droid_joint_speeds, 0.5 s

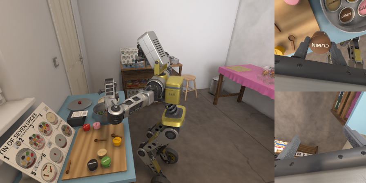R joints 141 72 -108 111 -64 113 -107, 330 -340 1077, 0 0 -100, 53 85 0, 110. L joints 86 74 -71 130 -81 103 52, 318 277 939, -1 0 -100, -9 -100 0, 50. Torso joints 330. Base. Camera -204 1027 1508, 36 -83 -43, -92 -38 -4

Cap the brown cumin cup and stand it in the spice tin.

[0.04, -0.01, -0.04, 0.00, 0.01, -0.01, 0.00, 0.00, 0.12, -0.72, -0.19, -0.41, -0.10, -0.03, 0.34, 0.68, -0.003, 0.000, 0.000, 0.000]
